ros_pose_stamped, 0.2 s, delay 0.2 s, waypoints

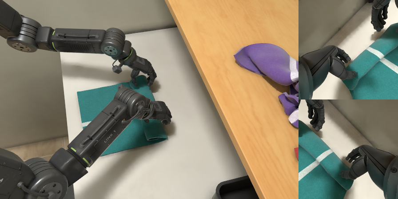R 549 -13 61, -3 8 -100, 98 18 -2, 35, tips 13 15 104, 18 63 105, 3 63 105, -11 64 102, -24 65 91. L 545 142 61, -3 -8 -100, -99 14 2, 36, tips 13 -15 104, 17 -63 106, 3 -64 105, -10 -64 102, -24 -65 92. Base. Camera 383 -490 851, 17 57 -81, 97 -24 4
right_pose: {position: {x: 0.5490, y: -0.0125, z: 0.0608}, orientation: {x: -0.641, y: -0.766, z: -0.021, w: 0.038}}
right_gripper: {position: 0.0353}
right_thumb: {thumb_x: 0.0128, thumb_y: 0.0152, thumb_z: 0.1041}
right_index: {index_x: 0.0176, index_y: 0.0633, index_z: 0.1053}
right_middle: {middle_x: 0.0034, middle_y: 0.0630, middle_z: 0.1052}
right_ring: {ring_x: -0.0107, ring_y: 0.0639, ring_z: 0.1019}
right_little: {little_x: -0.0236, little_y: 0.0655, little_z: 0.0915}
left_pose: {position: {x: 0.5452, y: 0.1422, z: 0.0611}, orientation: {x: 0.655, y: -0.754, z: 0.021, w: 0.039}}
left_gripper: {position: 0.0358}
left_thumb: {thumb_x: 0.0126, thumb_y: -0.0150, thumb_z: 0.1044}
left_index: {index_x: 0.0175, index_y: -0.0633, index_z: 0.1058}
left_middle: {middle_x: 0.0033, middle_y: -0.0637, middle_z: 0.1051}
left_ring: {ring_x: -0.0102, ring_y: -0.0635, ring_z: 0.1022}
left_little: {little_x: -0.0235, little_y: -0.0649, little_z: 0.0916}
base: {forward: 0.0000, left: 0.0000, turn_left: 0.000}

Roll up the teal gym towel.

right_pose: {position: {x: 0.5648, y: -0.0113, z: 0.0558}, orientation: {x: -0.638, y: -0.765, z: 0.034, w: 0.081}}
right_gripper: {position: 0.0372}
right_thumb: {thumb_x: 0.0128, thumb_y: 0.0143, thumb_z: 0.1041}
right_index: {index_x: 0.0176, index_y: 0.0643, index_z: 0.1053}
right_middle: {middle_x: 0.0034, middle_y: 0.0640, middle_z: 0.1052}
right_little: {little_x: -0.0235, little_y: 0.0655, little_z: 0.0915}
left_pose: {position: {x: 0.5609, y: 0.1434, z: 0.0561}, orientation: {x: 0.652, y: -0.753, z: -0.029, w: 0.082}}
left_gripper: {position: 0.0362}
left_thumb: {thumb_x: 0.0125, thumb_y: -0.0151, thumb_z: 0.1044}
left_index: {index_x: 0.0175, index_y: -0.0643, index_z: 0.1048}
left_middle: {middle_x: 0.0041, middle_y: -0.0639, middle_z: 0.1047}
left_ring: {ring_x: -0.0102, ring_y: -0.0645, ring_z: 0.1022}
base: {forward: -0.0003, left: 0.0000, turn_left: 0.000}
